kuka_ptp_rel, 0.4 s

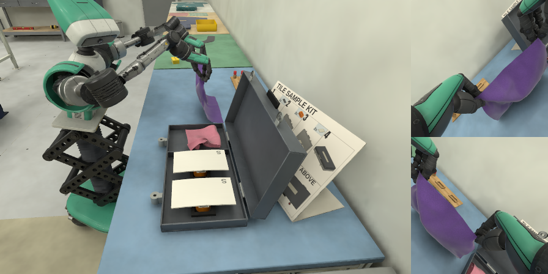R joints 126 47 -92 106 75 -66 50, 585 -94 221, 19 6 -98, 94 26 20, 0, tips 14 45 124, 21 50 126, 6 50 126, -13 47 122, -27 49 110. L joints 112 51 -75 108 70 -74 44, 581 127 217, 18 -5 -98, -95 26 -19, 0, tips 15 -42 125, 22 -51 126, 5 -50 126, -13 -47 122, -27 -49 109. Torso joints 175. Base. Camera 516 -1112 627, 6 81 -58, 100 -8 0

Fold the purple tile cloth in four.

R: PTP_REL {A1 -1.21, A2 3.69, A3 -0.74, A4 9.25, A5 0.35, A6 -3.15, A7 4.82}
L: PTP_REL {A1 -0.90, A2 4.27, A3 -1.95, A4 9.19, A5 1.40, A6 -2.40, A7 4.86}
